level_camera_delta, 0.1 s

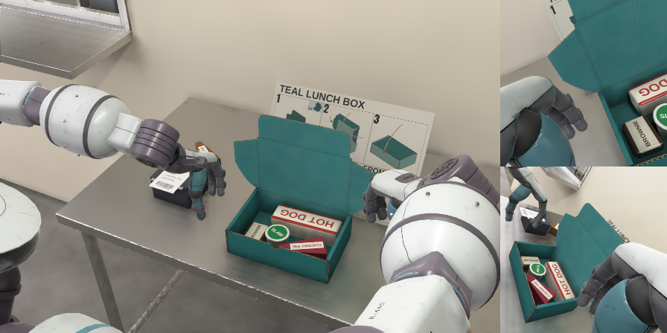R 216 760 796, -6 98 16, -33 -17 93, 40, tips 22 28 153, 30 88 155, 6 88 155. L -139 883 1032, 11 99 -10, -36 -6 -93, 73, tips 22 -12 153, 30 -104 155, 6 -105 154. Base. Camera 1023, -3 61 79, 100 5 0

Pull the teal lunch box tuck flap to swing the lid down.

R500500499501500500501t500500500i500500500m500500501 L500500499500500500501t500500500i500500500m500501500 B457510537
